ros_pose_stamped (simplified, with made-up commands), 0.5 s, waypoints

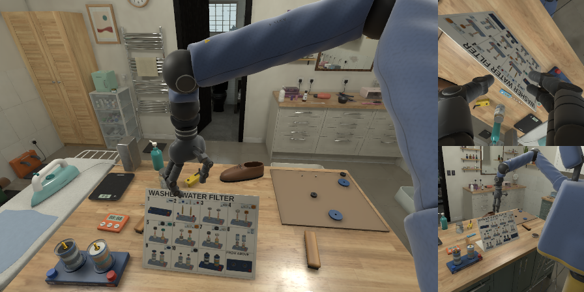R 644 -62 347, 2 2 -100, -37 93 1, 67, tips 0 -46 177, 15 44 178, -15 44 178. Base. Camera 145 -28 781, 83 -22 -51, -25 -97 0
pose: {position: {x: 0.6435, y: -0.0617, z: 0.3468}, orientation: {x: -0.188, y: 0.982, z: 0.006, w: 0.010}}
gripper: {position: 0.0674}
thumb: {thumb_x: 0.0000, thumb_y: -0.0456, thumb_z: 0.1767}
index: {index_x: 0.0152, index_y: 0.0441, index_z: 0.1779}
middle: {middle_x: -0.0152, middle_y: 0.0445, middle_z: 0.1783}
base: {forward: 0.0000, left: 0.0000, turn_left: 0.000}

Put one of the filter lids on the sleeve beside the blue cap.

pose: {position: {x: 0.6390, y: -0.2455, z: 0.3537}, orientation: {x: -0.193, y: 0.981, z: 0.000, w: 0.005}}
gripper: {position: 0.0681}
thumb: {thumb_x: 0.0000, thumb_y: -0.0459, thumb_z: 0.1768}
index: {index_x: 0.0152, index_y: 0.0444, index_z: 0.1779}
middle: {middle_x: -0.0152, middle_y: 0.0446, middle_z: 0.1783}
